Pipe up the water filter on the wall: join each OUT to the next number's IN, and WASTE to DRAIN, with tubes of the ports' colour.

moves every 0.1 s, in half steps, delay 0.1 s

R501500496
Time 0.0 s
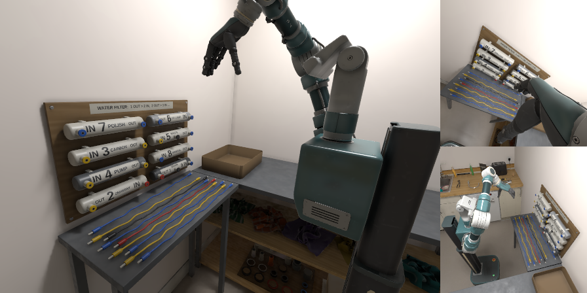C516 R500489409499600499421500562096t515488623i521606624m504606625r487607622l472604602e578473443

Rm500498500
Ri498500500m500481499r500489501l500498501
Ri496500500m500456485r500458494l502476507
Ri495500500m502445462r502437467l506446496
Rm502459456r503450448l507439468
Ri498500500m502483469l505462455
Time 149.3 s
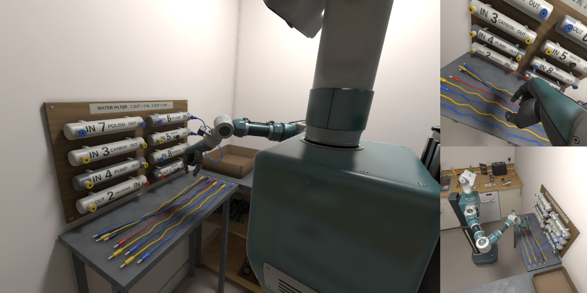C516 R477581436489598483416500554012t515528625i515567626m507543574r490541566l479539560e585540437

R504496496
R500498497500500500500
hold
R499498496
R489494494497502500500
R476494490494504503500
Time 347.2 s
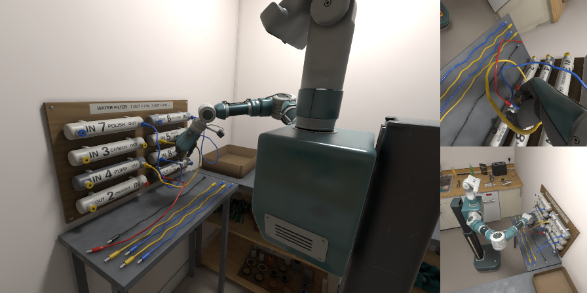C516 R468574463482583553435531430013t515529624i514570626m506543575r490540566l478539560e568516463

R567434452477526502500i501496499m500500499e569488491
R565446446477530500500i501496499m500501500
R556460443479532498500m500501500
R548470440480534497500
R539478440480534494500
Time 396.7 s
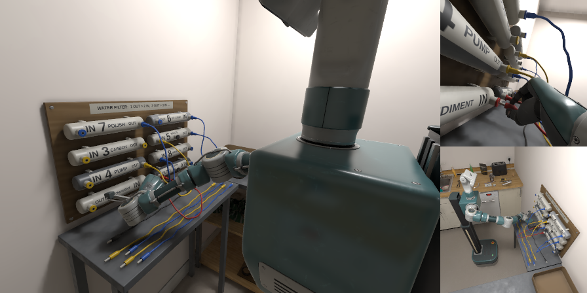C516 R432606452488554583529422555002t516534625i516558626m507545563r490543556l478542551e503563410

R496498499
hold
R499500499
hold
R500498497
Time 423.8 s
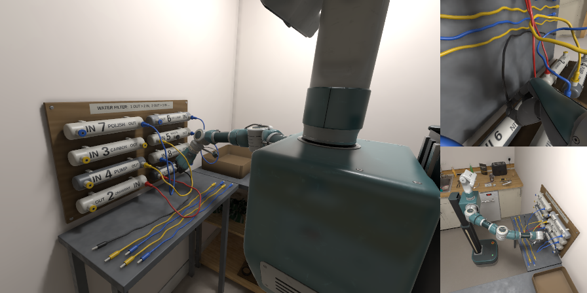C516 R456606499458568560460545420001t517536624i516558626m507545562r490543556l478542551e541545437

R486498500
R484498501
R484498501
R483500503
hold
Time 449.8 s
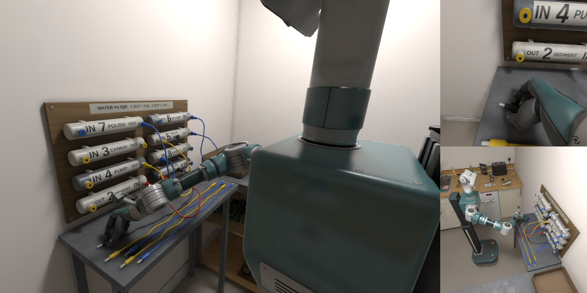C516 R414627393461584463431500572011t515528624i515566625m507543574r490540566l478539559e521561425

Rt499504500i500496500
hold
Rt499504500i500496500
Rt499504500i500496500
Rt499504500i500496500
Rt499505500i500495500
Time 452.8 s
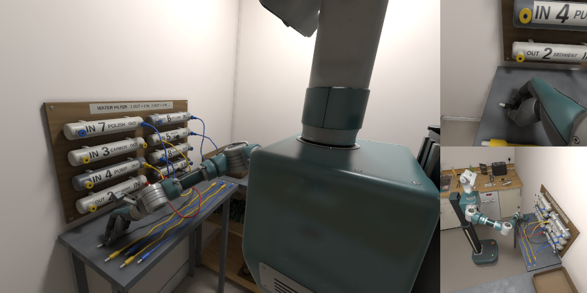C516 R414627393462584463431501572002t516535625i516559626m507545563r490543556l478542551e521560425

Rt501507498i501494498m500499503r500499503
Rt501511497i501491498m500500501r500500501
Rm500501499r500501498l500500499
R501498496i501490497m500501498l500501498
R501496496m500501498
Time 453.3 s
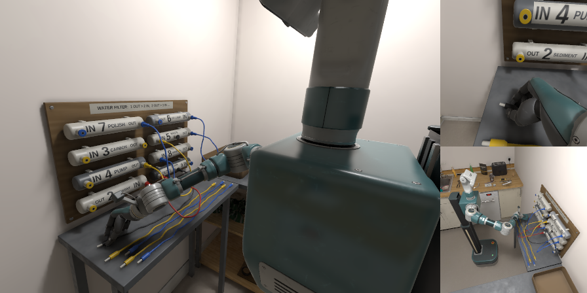C516 R413626393462584463431500572002t516535624i516559626m507544566r490542559l479541553e521560425

R500492497i502490496m500500498r500500498
R500488497e496486501
R503482497
R503476497
R506472497500502497500
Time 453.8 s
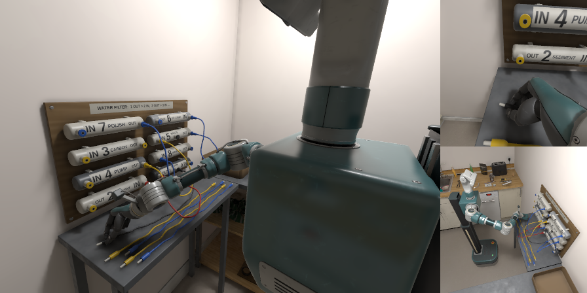C516 R414624393461584463431500572002t516535625i516558625m507545563r490543556l478542552e521558426

R507468496500506497500
R513462496497508497500
R520460495496508496500
R526458492496508493500e508470511
R528456492496508493500e508466511
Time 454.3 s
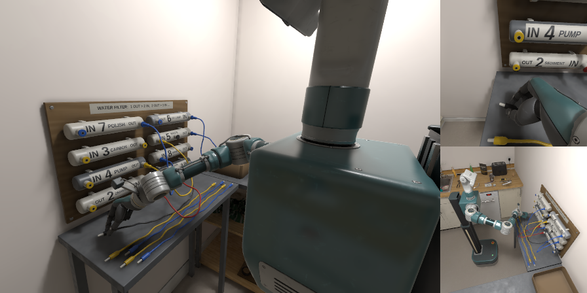C516 R416615392462585463435504576002t516535625i516558625m507545563r490543556l478542552e523553428

R533454494496510493500t501511497i501490497l500500499
R537452492495510491500t502510497i501491497
R540452492493510490500r500501500
R540454492493510490500t502512496i502488496
R541454494493510493500t501514495i502486495e518468510
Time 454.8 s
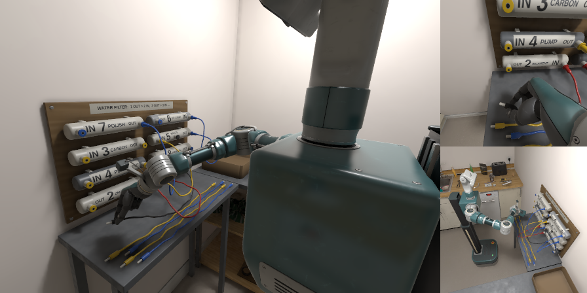C516 R426603391464585462443512581002t516535625i516558625m507545563r490543556l478542551e527545431

R541454494493510493500t502516494i503484494
R544456497495512491500t501514495i502486495
R544456497495512491500t502516494i503484494
R545458498495510491500t502513495i502486495
R547458499493510493500t502516495i503484494
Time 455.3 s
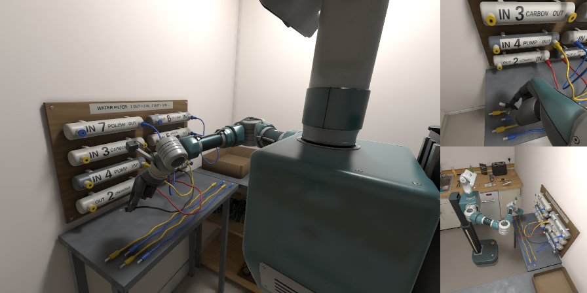C516 R437591390465585460453521586001t516536624i516558625m507545563r490543556l478542551e533538434

R548460501493512493500t501509497i501490497m499501499
R549462502495512491500t502509497
R548464504495512491500t502512496i502488496e532474508
R548466507496512493500t502514496i502486495e535476508
R552468508497512494500t502512497i502488496e541478508
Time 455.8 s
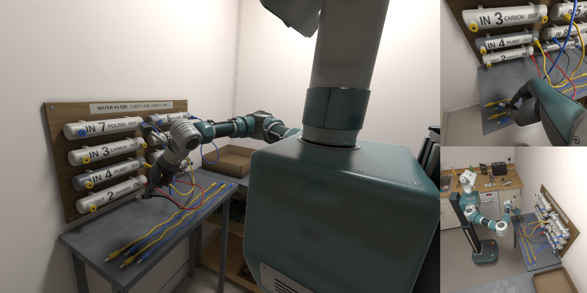C516 R450580391466585459464529589002t516535624i516558626m506546562r490543556l478542551e541532437

R554470512497514494500t502510497i501491497
R553472515497514494500
R552476517497514494500
R552480519500514494500
R553484521500514494500
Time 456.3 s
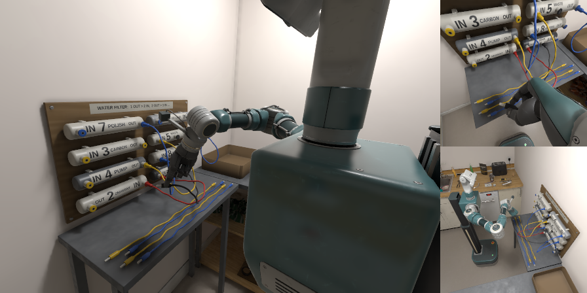C516 R464573395465585461477533592002t516535624i516558626m506546562r490543556l478542551e553527439

R553486526501514496500
R552488528503514494500
R550492529503514494500
R547494532504514496500
R546496536504514496500
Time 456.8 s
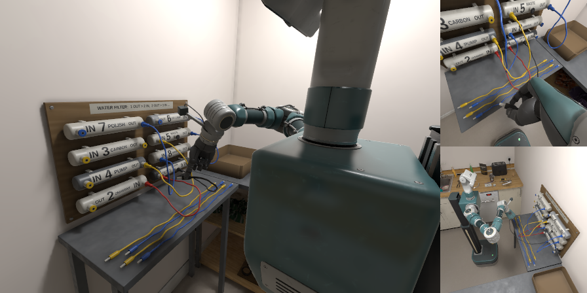C516 R478569402464587466491533594002t516535624i516558626m506546562r490543556l478542551e566527439

R545496538504514496500e555500494
R543498539507514496500
R540500542507514496500
R536502546507516496500
R534502547507516496500
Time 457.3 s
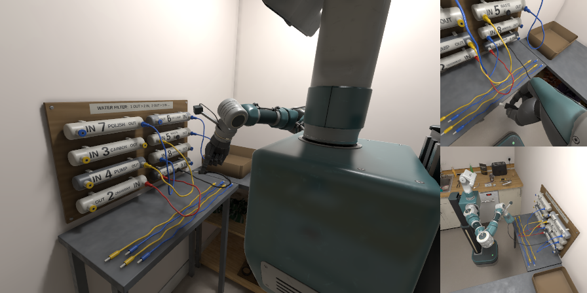C516 R490569414463589475504528596002t516535624i516558626m506546562r490543556l478542551e580528437

R530502549509516497500
R524502551509516497500
R519502551507514499500
R515502553507514499500
R509500555510514499500
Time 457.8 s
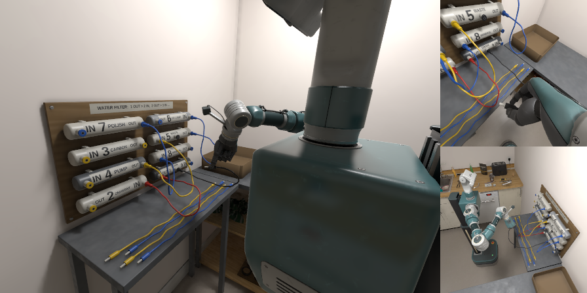C516 R498570428462592486518522596002t516535624i516558626m506546562r490543556l478542551e589530435

R503498555510514499500
R496498557508514500500
R490498556508512500500
R485496553508512500500e493496504
R482494553508512503500e486490503
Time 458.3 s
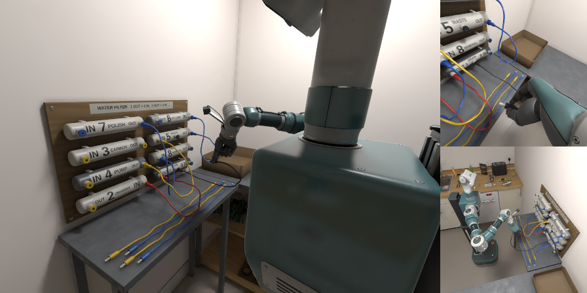C516 R499570445462592498530515594002t516535624i516558626m506546562r490543556l478542551e590532435

R478492552508510503500e484492504
R475492549508510503500e479500507
R472490549508510503500e474502508
R471492548508508503500e470498506
R468492547507508504500e472494505
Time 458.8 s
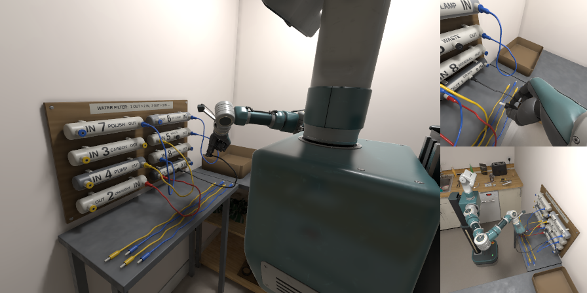C516 R493568460460592508539509592002t516535624i516558626m506546562r490543556l478542551e583530437

R467490546507508504500
R467488546507508504500
R465490545507506504500
R464490543507506504500
R462490542508506503500
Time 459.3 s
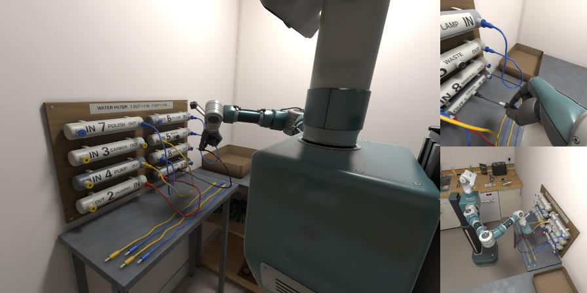C516 R484567474458590516545505589002t517535624i516558626m506546562r490543556l478542551e575529438

R461490540508506503500
R461490540507506504500
R461490537507506504500
R464490535506506503500e458494499
R465490530506506503500e459492498
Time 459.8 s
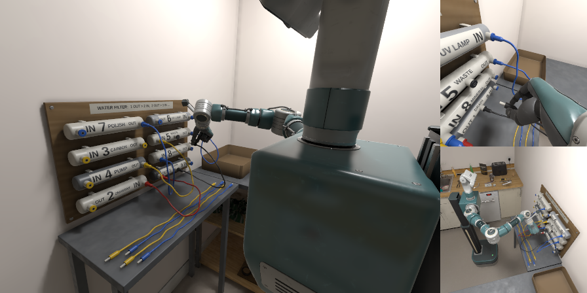C516 R473564486457587523549501587002t517535624i516558626m506546562r490543556l478542551e563529439

R468490528506504503500e459496498
R471492525506504503500e466500497
R473494521503504503500
R476494515501504501500
R479496512501504501500
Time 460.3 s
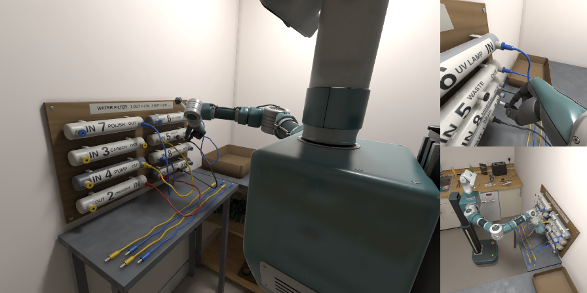C516 R464563495456585528553500585002t517535624i516558626m506546562r490543556l478542551e551527438

R481498510
R486498505503502500500t500509497i502490496
R493498501
hold
hold
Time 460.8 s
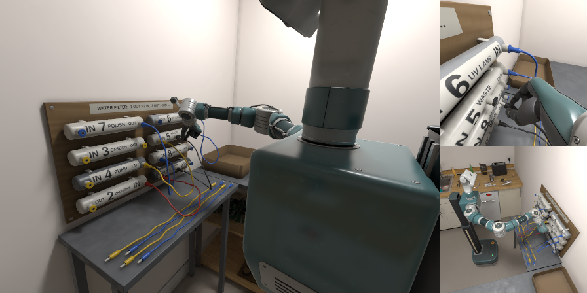C516 R460562498456585530555499583002t517535624i516558625m506546562r490543556l478542551e547528438

hold
hold
hold
R500496494
hold
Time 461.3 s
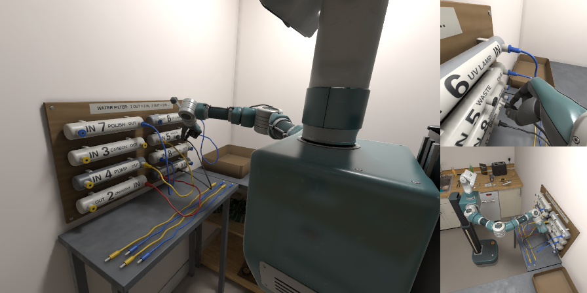C516 R461562498456585530555499583002t517535624i516558625m506546562r490543556l478542551e547528438

hold
hold
R497498500500492500500
R496496501500484500500
R499498501500484500500
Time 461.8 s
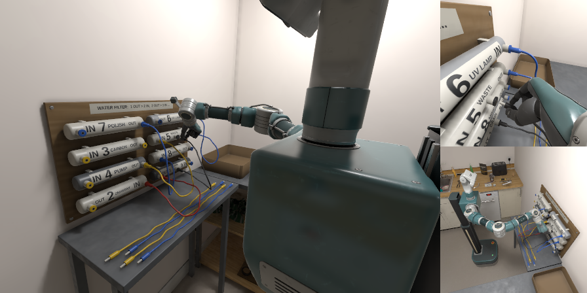C516 R460562498455585528552499585002t517535624i516558625m506546562r490543556l478542551e548528438

R499498499500490500500
R499498499500494500500
hold
hold
hold
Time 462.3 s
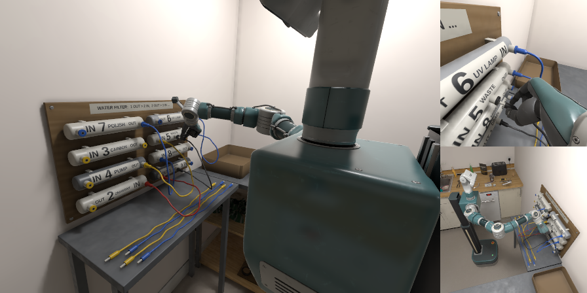C516 R460562499453585525546499589002t517535624i516558625m506546562r490543556l478542551e549528438

hold
R501498499
R499498501
R497498500
R496498499
R497496497t499510497
hold
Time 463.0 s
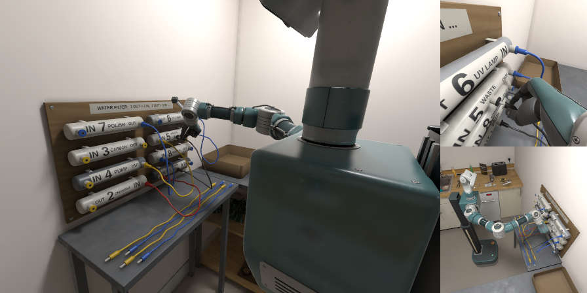C516 R459562499453585525546499589002t517535624i516558625m506546562r490543556l478542551e549528438

R499494496
R499494496
R499492496
R499494496
hold
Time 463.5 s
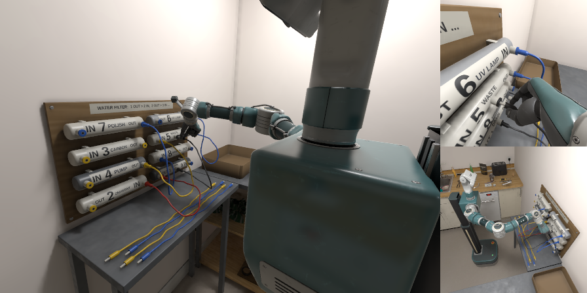C516 R459561499453585525546499589002t517535624i516558625m506546562r490543556l478542551e548528438

hold
hold
hold
R497498497
hold
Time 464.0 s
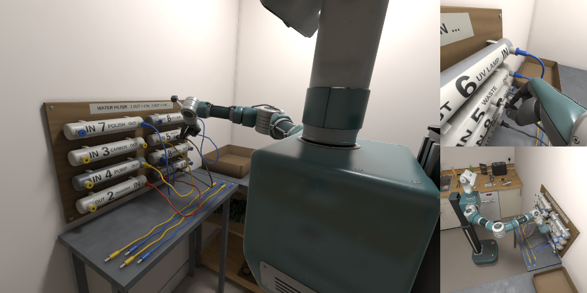C516 R459561499453585525546499589002t516535624i516558625m506546562r490543556l478542551e548528438

hold
R500498497
hold
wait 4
R499496496
R497496494t499509498i501491498
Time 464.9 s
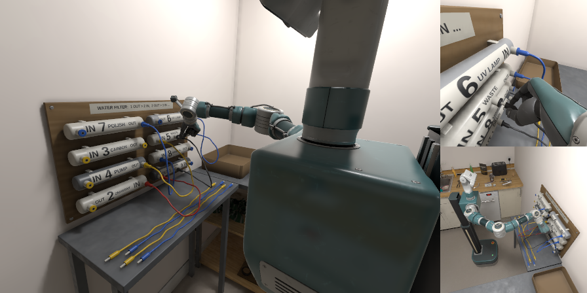C516 R458561499453585525546499589002t517535624i516558625m506546562r490543556l478542551e548528438

R496496496t499508498i501492498
Ri501490497m500499501
R496498499
Rt499509497i502489496
R494500497t500511496i502487495
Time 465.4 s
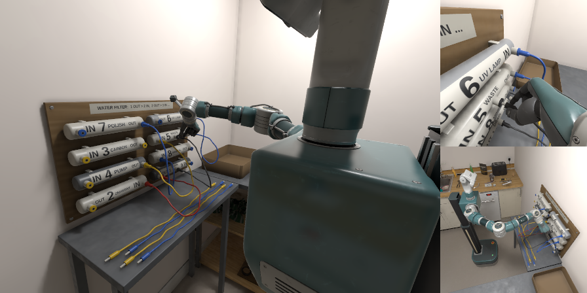C516 R457561499454585525546499589002t516535625i516559626m506545563r490543556l478542551e547528438

R494500497t500513496i502486495
Rt500514495i502485495
Rt500516495i503484494
Rt500515495
hold
